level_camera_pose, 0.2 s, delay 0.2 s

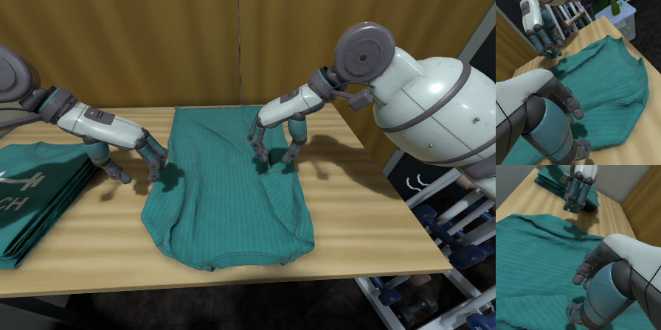R 66 318 362, 1 100 -3, -97 1 25, 34, tips 22 32 153, 30 86 154, 6 87 154. L -244 329 308, 1 100 0, -97 1 -22, 36, tips 22 -30 153, 30 -87 154, 6 -87 154. Base. Head -3 44. Camera 430, 0 70 72, 100 0 0
R517579340501600497403501525034t500500500i500500500m500500500 L439582327501600500403501478036t500500500i500500500m500500500 B500500500 E500500

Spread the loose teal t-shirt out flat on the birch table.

R513586339501600494400501508037t500498500i500501500 L438589327501600500401501487038t500502501i500499501
